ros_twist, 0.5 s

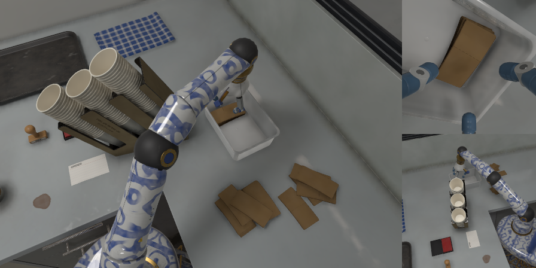R 675 -81 113, 17 13 -98, 68 70 21, 74, tips 0 -45 146, 39 22 146, -39 23 147. Base. Camera 114 -208 831, 48 20 -86, 35 -94 -3

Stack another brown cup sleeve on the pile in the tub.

twist: {linear: {x: -0.259, y: -0.108, z: 0.032}, angular: {x: 0.01, y: 0.22, z: -0.88}}
gripper: {position: 0.074}
thumb: {thumb_x: 0.000, thumb_y: 0.000, thumb_z: 0.000}
index: {index_x: 0.000, index_y: 0.000, index_z: 0.000}
middle: {middle_x: 0.000, middle_y: 0.000, middle_z: 0.000}
cmd_vel: {linear: {x: 0.000, y: 0.000}, angular: {z: 0.000}}
